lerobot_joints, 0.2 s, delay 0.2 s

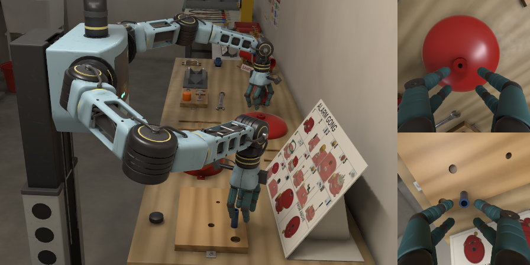R joints 76 56 -88 106 80 -83 -17, 456 -228 76, 0 0 -100, 37 93 0, 34, tips 18 -25 131, 19 25 131, -19 25 131, -19 -25 131. L joints 95 52 -113 52 -75 77 -137, 561 474 103, 0 0 -100, -70 -71 0, 45, tips 19 30 131, 19 -30 131, -19 -30 131, -19 30 131. Torso joints 772. Base. Camera 340 -1209 733, 0 91 -41, 100 2 4
{"right_j1.pos": 76.0, "right_j2.pos": 55.6, "right_j3.pos": -87.8, "right_j4.pos": 106.5, "right_j5.pos": 79.7, "right_j6.pos": -83.4, "right_j7.pos": -16.8, "right_grip.pos": 30, "right_thumb_x.pos": 18.4, "right_thumb_y.pos": -24.9, "right_thumb_z.pos": 130.8, "right_index_x.pos": 18.6, "right_index_y.pos": 25.2, "right_index_z.pos": 131.1, "right_middle_x.pos": -18.6, "right_middle_y.pos": 24.8, "right_middle_z.pos": 130.8, "right_ring_x.pos": -18.6, "right_ring_y.pos": -24.7, "right_ring_z.pos": 130.8, "left_j1.pos": 95.1, "left_j2.pos": 51.6, "left_j3.pos": -113.1, "left_j4.pos": 51.8, "left_j5.pos": -75.5, "left_j6.pos": 76.9, "left_j7.pos": -136.7, "left_grip.pos": 40, "left_thumb_x.pos": 18.5, "left_thumb_y.pos": 30.5, "left_thumb_z.pos": 130.9, "left_index_x.pos": 18.6, "left_index_y.pos": -30.5, "left_index_z.pos": 131.3, "left_middle_x.pos": -18.6, "left_middle_y.pos": -29.8, "left_middle_z.pos": 131.2, "left_ring_x.pos": -18.6, "left_ring_y.pos": 29.7, "left_ring_z.pos": 131.3, "t1.pos": 771.8, "forward.pos": 0.0, "left.pos": 0.0, "turn_left.pos": 0.0}

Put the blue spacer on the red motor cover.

{"right_j1.pos": 75.1, "right_j2.pos": 55.2, "right_j3.pos": -89.6, "right_j4.pos": 105.6, "right_j5.pos": 78.4, "right_j6.pos": -81.0, "right_j7.pos": -16.8, "right_grip.pos": 17, "right_thumb_x.pos": 18.4, "right_thumb_y.pos": -20.0, "right_thumb_z.pos": 130.4, "right_index_x.pos": 18.6, "right_index_y.pos": 18.5, "right_index_z.pos": 130.1, "right_middle_x.pos": -18.6, "right_middle_y.pos": 18.4, "right_middle_z.pos": 129.8, "right_ring_x.pos": -18.6, "right_ring_y.pos": -18.9, "right_ring_z.pos": 129.8, "left_j1.pos": 95.2, "left_j2.pos": 51.6, "left_j3.pos": -113.1, "left_j4.pos": 51.8, "left_j5.pos": -75.5, "left_j6.pos": 76.9, "left_j7.pos": -136.6, "left_grip.pos": 40, "left_thumb_x.pos": 18.5, "left_thumb_y.pos": 30.3, "left_thumb_z.pos": 130.9, "left_index_x.pos": 18.6, "left_index_y.pos": -30.3, "left_index_z.pos": 131.2, "left_middle_x.pos": -18.6, "left_middle_y.pos": -29.5, "left_middle_z.pos": 131.0, "left_ring_x.pos": -18.6, "left_ring_y.pos": 29.6, "left_ring_z.pos": 131.1, "t1.pos": 771.5, "forward.pos": 0.0, "left.pos": 0.0, "turn_left.pos": 0.0}
